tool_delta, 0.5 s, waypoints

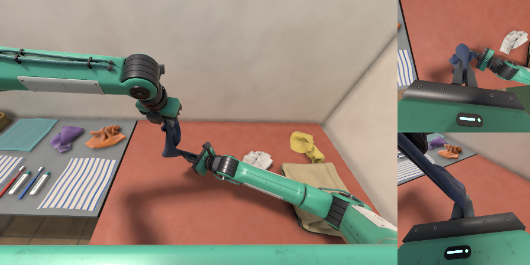R -48 619 404, -75 43 50, 51 -10 85, 4. L -98 370 374, 11 95 31, 96 -1 -29, 7. Base. Head 0 48. Camera 1570, 0 75 67, 100 0 0

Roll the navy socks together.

R500500500500500500496 L451495518508489473498 B500500500 E500500
